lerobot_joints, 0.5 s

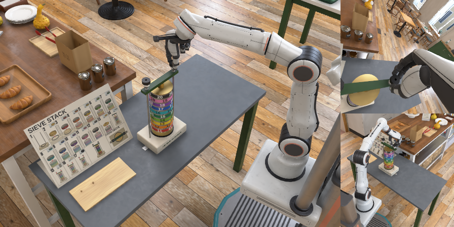R joints -11 3 83 -57 88 35, 626 9 411, 0 0 -100, 70 -72 0, 28, tips 21 42 177, 34 92 180, 9 90 179, -14 57 94, -30 56 85. Torso joints 429. Base. Camera 7 1006 1303, 38 -59 -72, -84 -54 0
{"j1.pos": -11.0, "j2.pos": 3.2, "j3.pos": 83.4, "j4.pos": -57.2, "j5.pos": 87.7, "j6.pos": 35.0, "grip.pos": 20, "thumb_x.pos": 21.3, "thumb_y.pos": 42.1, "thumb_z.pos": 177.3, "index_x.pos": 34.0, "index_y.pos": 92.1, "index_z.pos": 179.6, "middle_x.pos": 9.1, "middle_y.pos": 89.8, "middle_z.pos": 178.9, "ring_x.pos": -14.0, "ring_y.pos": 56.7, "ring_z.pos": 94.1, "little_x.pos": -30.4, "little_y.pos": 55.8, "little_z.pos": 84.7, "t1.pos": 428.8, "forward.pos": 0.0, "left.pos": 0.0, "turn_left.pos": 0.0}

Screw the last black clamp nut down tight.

{"j1.pos": -11.9, "j2.pos": 4.3, "j3.pos": 82.3, "j4.pos": -60.3, "j5.pos": 91.4, "j6.pos": 39.5, "grip.pos": 8, "thumb_x.pos": 22.5, "thumb_y.pos": 54.9, "thumb_z.pos": 173.5, "index_x.pos": 32.8, "index_y.pos": 83.9, "index_z.pos": 176.0, "middle_x.pos": 8.9, "middle_y.pos": 85.6, "middle_z.pos": 175.8, "ring_x.pos": -13.9, "ring_y.pos": 56.6, "ring_z.pos": 86.7, "little_x.pos": -29.0, "little_y.pos": 56.8, "little_z.pos": 77.7, "t1.pos": 428.8, "forward.pos": -0.2, "left.pos": -0.1, "turn_left.pos": 0.0}
